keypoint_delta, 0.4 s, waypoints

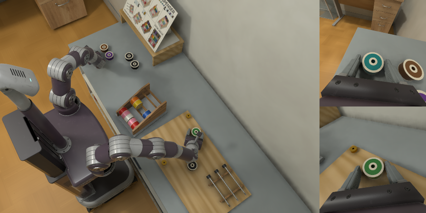R 247 1519 560, 24 58 78, 96 -2 -29, 69. L -434 1527 1119, -45 58 68, 84 0 55, 69. Base. Camera 1548, 2 90 43, 100 -2 0

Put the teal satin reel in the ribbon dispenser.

R500500500500500500500500500 L500499500480501486521501513 B500500500
